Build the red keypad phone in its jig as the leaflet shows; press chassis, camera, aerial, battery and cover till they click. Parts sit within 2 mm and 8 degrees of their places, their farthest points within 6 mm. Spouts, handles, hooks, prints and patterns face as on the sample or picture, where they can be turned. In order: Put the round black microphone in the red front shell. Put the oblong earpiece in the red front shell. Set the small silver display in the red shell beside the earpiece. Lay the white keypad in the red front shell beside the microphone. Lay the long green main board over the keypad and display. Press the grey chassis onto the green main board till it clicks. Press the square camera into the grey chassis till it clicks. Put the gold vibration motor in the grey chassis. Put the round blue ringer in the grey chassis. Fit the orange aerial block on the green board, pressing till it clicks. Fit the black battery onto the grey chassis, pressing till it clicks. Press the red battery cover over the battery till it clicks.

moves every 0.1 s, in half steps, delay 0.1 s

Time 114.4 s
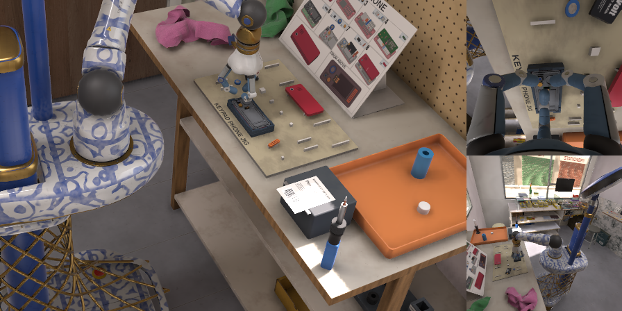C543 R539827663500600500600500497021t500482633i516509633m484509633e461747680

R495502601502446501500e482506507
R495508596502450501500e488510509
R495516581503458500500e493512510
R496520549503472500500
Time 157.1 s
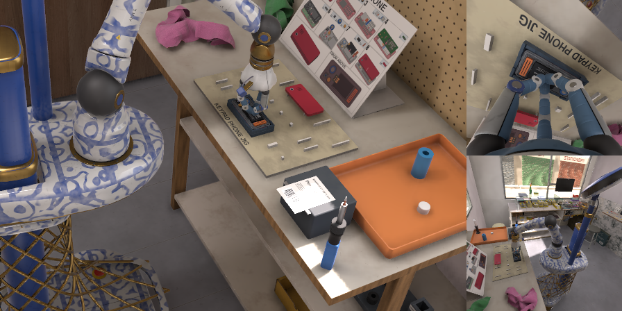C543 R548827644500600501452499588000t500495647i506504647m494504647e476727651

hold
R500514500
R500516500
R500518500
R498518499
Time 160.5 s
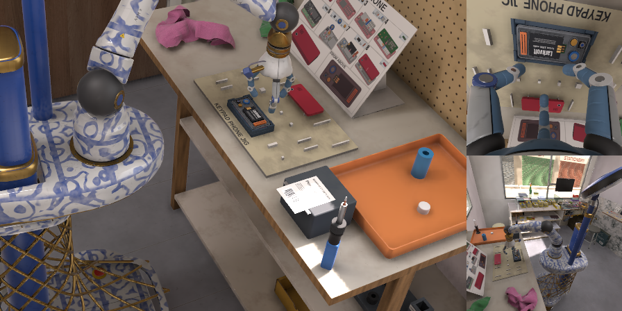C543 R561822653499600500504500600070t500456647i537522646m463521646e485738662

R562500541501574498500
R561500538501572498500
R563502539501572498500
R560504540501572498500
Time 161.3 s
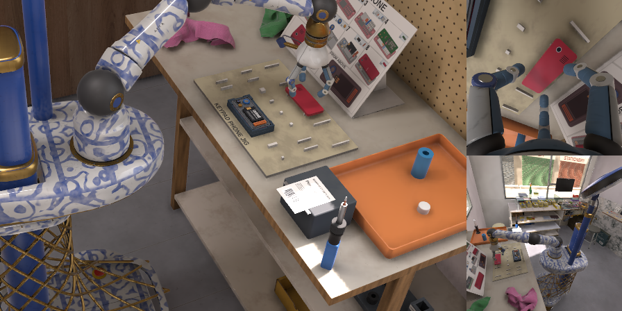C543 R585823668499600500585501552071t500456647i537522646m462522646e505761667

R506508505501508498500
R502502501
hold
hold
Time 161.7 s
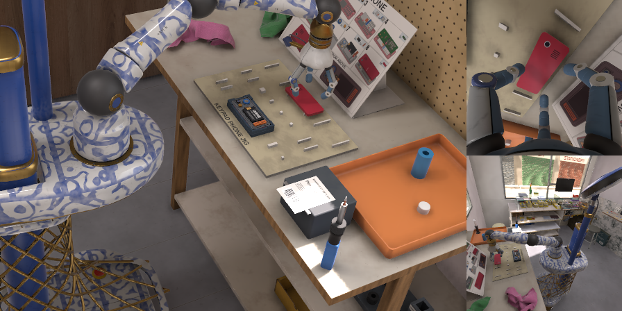C543 R586825669500600500588500547071t500456647i537522646m462522646e505761667

hold
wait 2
R500506500
R501512498
R501518498
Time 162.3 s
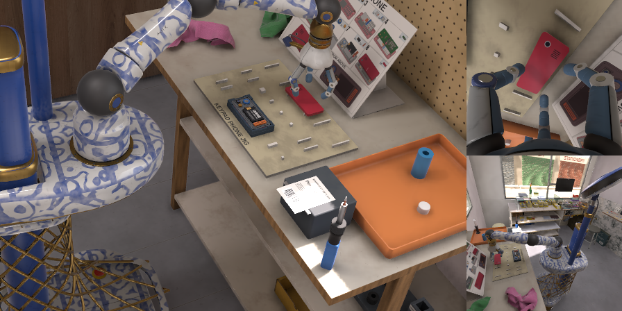C543 R586826669500600501588500547071t500456647i537522646m462522646e505762668

R501518498
R500518500
R500514500
R500508500
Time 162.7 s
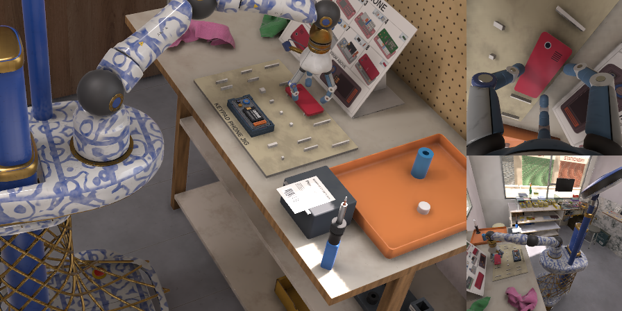C543 R587829669500600501588500547071t500456647i537522646m462522646e505763668

hold
hold
hold
Rt500506500i496497500m505498500
Rt500511500i491495500m509495500
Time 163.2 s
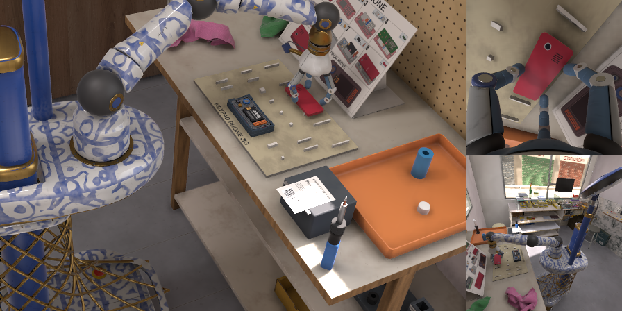C543 R587830669500600501588500547069t500457647i537521646m463521646e505763668

Rt500512500i490494500m510494500
Rt500501500i499500500m501499500
Rt500504499i496497499m504497499
Rt500507498i494495498m507495498
hold
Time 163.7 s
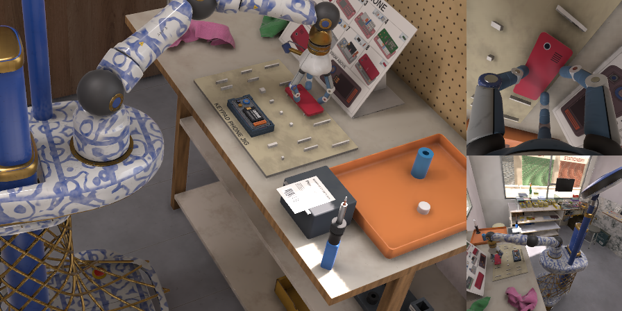C543 R587830669500600500588500547056t500463647i530519646m470519646e505763668

Rt500507498m505495498
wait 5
R500498500
hold
R500498500
R500498500
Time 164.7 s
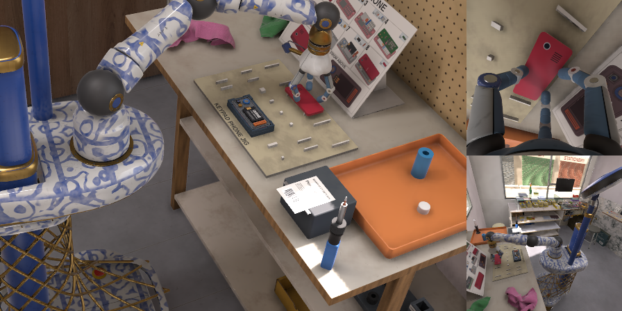C543 R587830669500600501588500547052t500463647i527519646m473519646e505763668

R500496500
R500488500
R497480498
R481472488
R461470479
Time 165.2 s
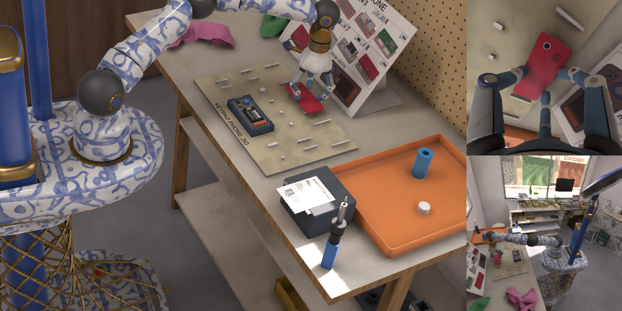C543 R586827669500600500588500547052t500463647i527519646m473519646e504761668

R441480469
R428490459
R423498455e435448507
R422498454499502502500
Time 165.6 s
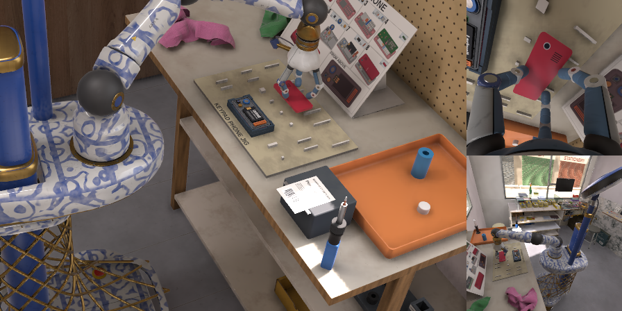C543 R574824662500600501588499547052t500463647i527519646m473519646e491750671

R421500456
R422498457
R428500459
R439500465
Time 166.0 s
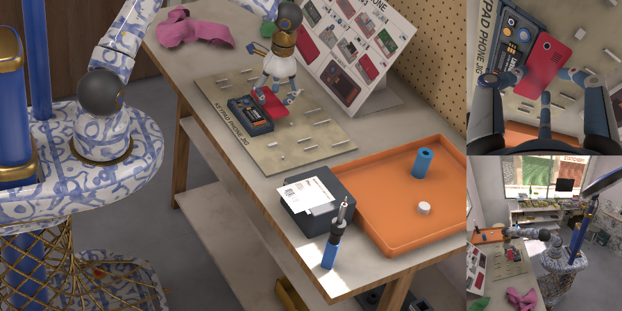C543 R557824653500600501589499546052t500463647i527519646m473519646e479741670

R456500475
R474500485
R488500493
R497500498499500502500
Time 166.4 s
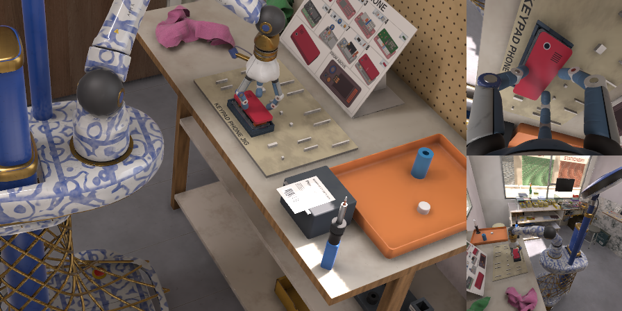C543 R549824649500600501589500546052t500463647i527519646m473519646e474738668

hold
hold
hold
hold
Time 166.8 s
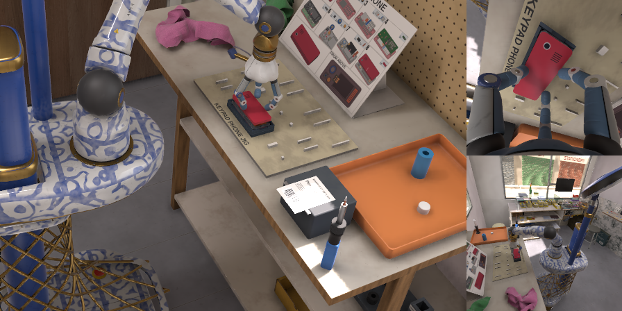C543 R549824648499600501589500546052t500463647i527519646m473519646e474738669

hold
R500500500
R500504500
R500506500502500501500
R500508500
R500508500
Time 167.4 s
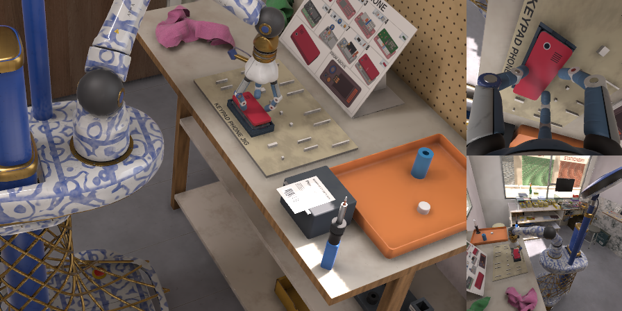C543 R549825648499600501589501546052t500463647i527519646m473519646e475739669

R499510502
R499510502
R500508500
hold
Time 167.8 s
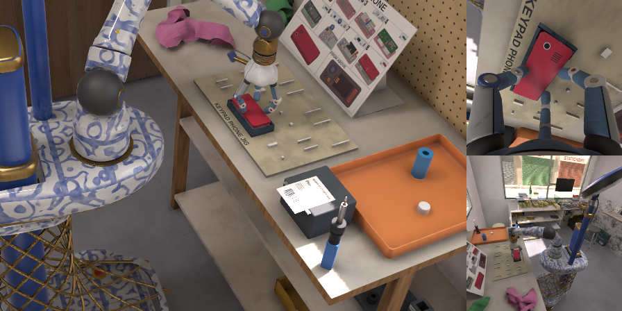C543 R549827649499600501589501546052t500463647i527519646m474519645e475739669

R498502499
hold
hold
hold
R500502500
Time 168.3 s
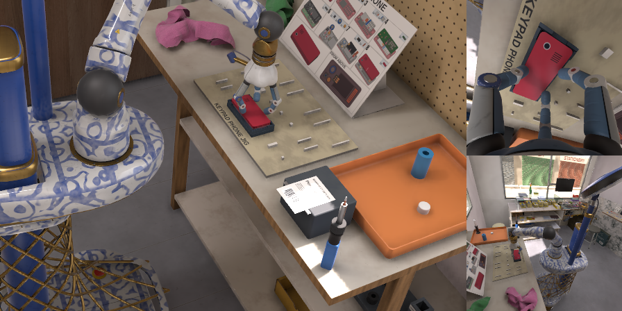C543 R549827649499600501589500546052t500463647i527519646m474519645e475739669

R500504500
R500506500
R500508500
R500508500
Rt500506499i499496500m500496500
Rt500507498i498496499m501496499
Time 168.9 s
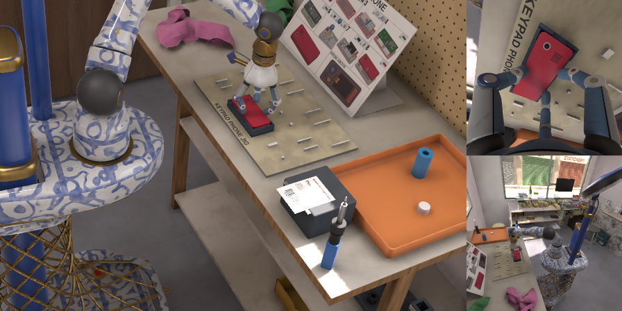C543 R549828649498600501589501546052t500463646i526519646m474519645e475740669

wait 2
R500508500
R500510500
R500512500
R500512500
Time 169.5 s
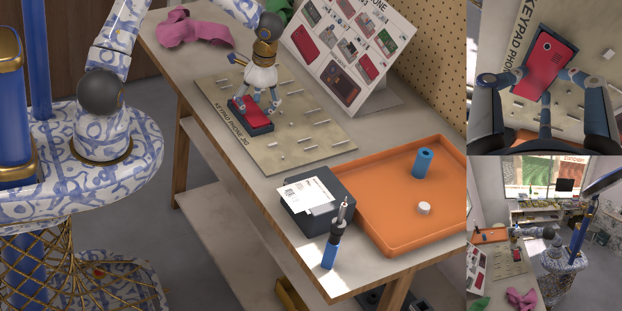C543 R549828649498600501589501547052t500463646i526519645m474519645e476740669

hold
hold
R500510500
R500506500
R500504500
R500500500
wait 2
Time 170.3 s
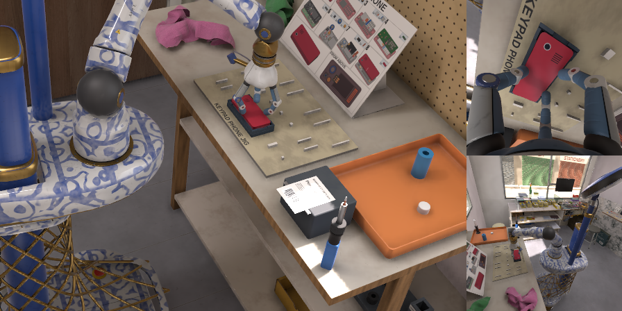C543 R549828649498600501589501546052t500463646i526519645m474519645e475740669

Rt500507499m502495500
Rt500504500i501497500m499497501
Rt500498500i506500501m494500501
Rt500495500i510502501m490502501
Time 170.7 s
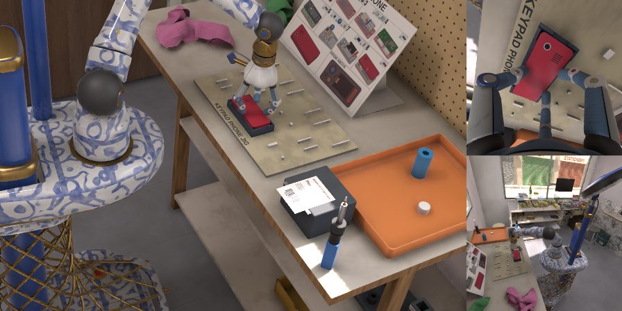C543 R549828649498600501589501546053t500463646i527519646m473519646e475740669

Rt500494500i511502501m489502501
Rt500493501m492502501
Rt500494501i503501500m497501500
Rt500494501
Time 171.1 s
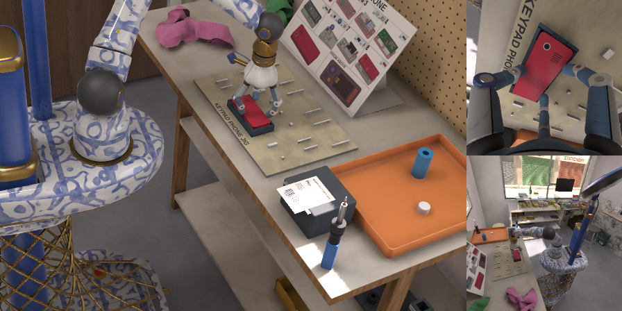C543 R549828649499600501589501546069t500458646i537521646m463521647e475740669

hold
R501494498
R501486498t500503500i497498500m504498500
R500482500t500507499i492496499m508496499
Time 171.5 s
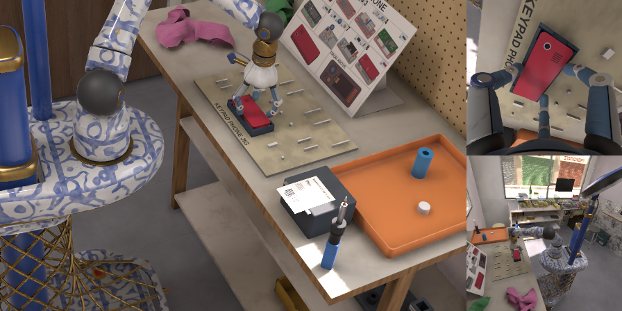C543 R549827648499600501589501546070t500455647i537521646m464521646e475739669

R499480502t500501500i499499500m501500500
R500482500t500500501i502502500m497502500
R500484500t500499501
R500490500
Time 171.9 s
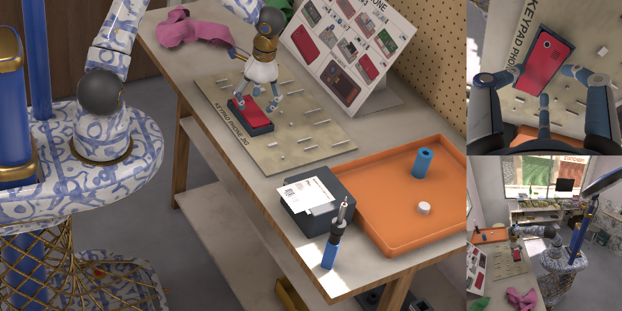C543 R549823648499600501589500546067t500457647i535521646m464521646e474738668

hold
Rt500500499
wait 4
R500490500t500494500i506503500m495503500
R500478500t500488500i511506500m490506500
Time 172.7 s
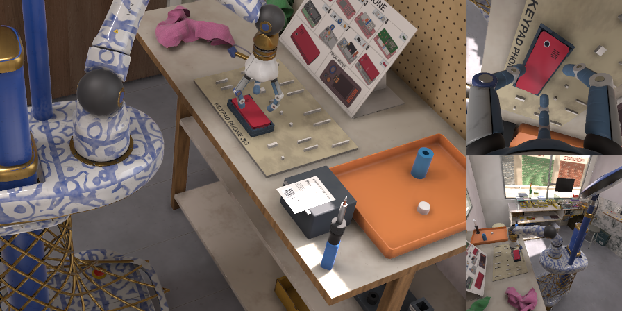C543 R549823649499600501589501546069t500458646i536521646m463521646e474738668

R500460500t500484500i514508500m486508500
R500444500t500483500i515509500m484509500
R500426500t500483500i516509500m484509500
R500416500t500483500i516509500m484509500
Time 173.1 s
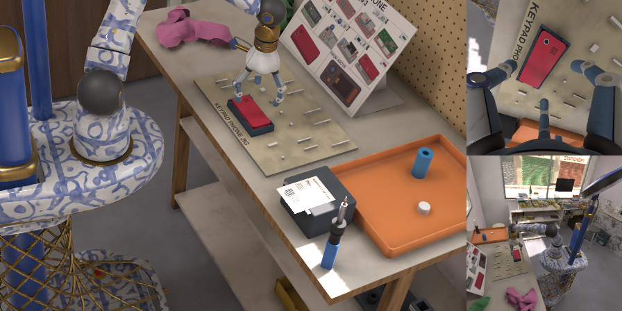C543 R549813649499600501589500546106t500438647i552531647m447531647e471734665

R500412500502502497500t500485501i516509500m484509500e483482482
R500412500506508492500t500488500
R500426500513522480500t500494500
R500446497522536467500
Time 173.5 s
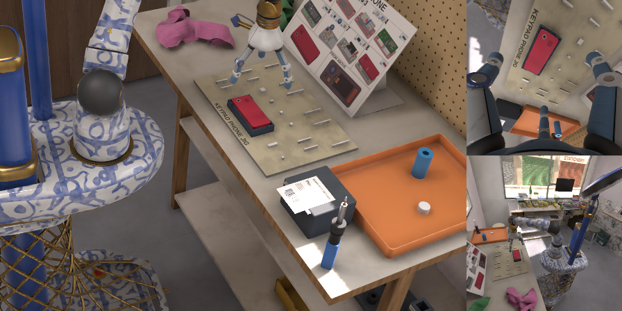C543 R549795649504600504590495543142t500419647i571541647m429541647e465730661

R498472499531544461500e420486493
R498490499537546460500e420498503
R500500500541544461500e424504505
R500502500543542462500
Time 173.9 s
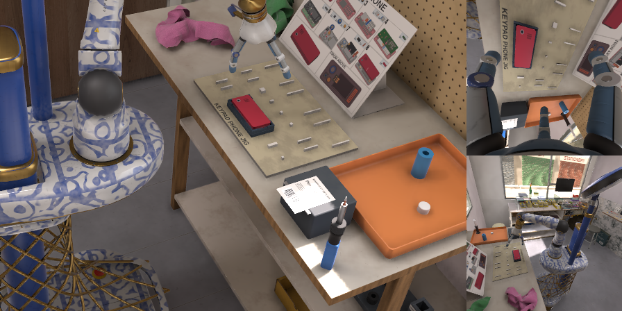C543 R550790649534592520593464508142t500418647i571541647m429541647e449728660

R501502498541536468500
R501502498536530475500e458504496
R501502498528520483500
R500500500516512489500
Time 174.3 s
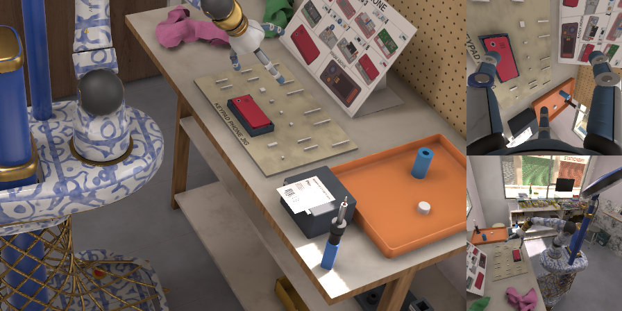C543 R551790649559574532581448473142t500418647i571541647m429541647e439729659

R500500500506504495500
R500500500
hold
hold
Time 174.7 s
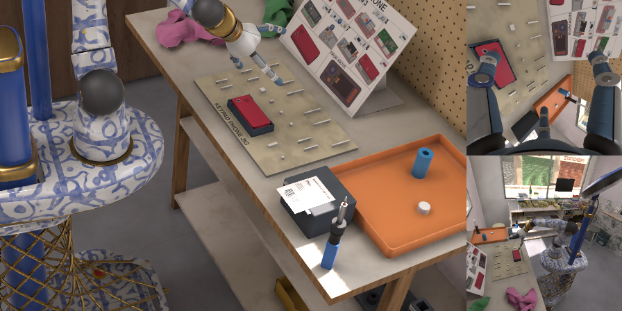C543 R551790649562571534578446468142t500418647i571541647m429541647e438729659

hold
hold
hold
hold
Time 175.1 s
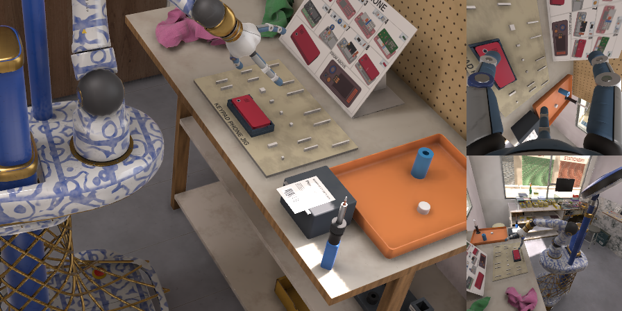C543 R551790649562571534578446468142t500418647i571541647m429541647e438729659

hold
hold
hold
hold
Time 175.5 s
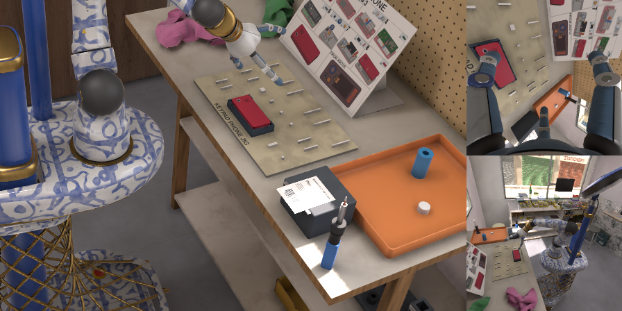C543 R551790649562571534578446468142t500418647i571541647m429541647e438729659

done
